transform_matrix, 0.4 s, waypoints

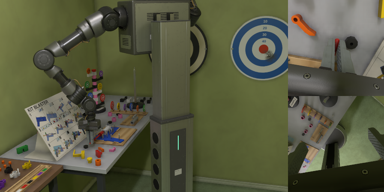R 591 -227 642, 0 0 -100, 0 -100 0, 110. L 62 400 43, 0 0 -100, 72 69 0, 6. Base. Camera -1521 959 716, 84 -48 -25, -50 -87 -3
right matrix: 1.000 0.000 -0.001 0.591 0.000 -1.000 0.000 -0.227 -0.001 0.000 -1.000 0.642; gripper: 0.110
left matrix: -0.694 0.720 0.000 0.062 0.720 0.694 -0.002 0.400 -0.001 -0.001 -1.000 0.043; gripper: 0.006
base: 0.000 0.000 0.000

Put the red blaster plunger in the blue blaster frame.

right matrix: 1.000 0.000 -0.002 0.591 0.000 -1.000 0.000 -0.227 -0.002 0.000 -1.000 0.642
left matrix: -0.695 0.719 -0.001 0.072 0.719 0.695 -0.001 0.390 0.000 -0.001 -1.000 0.038; gripper: 0.000
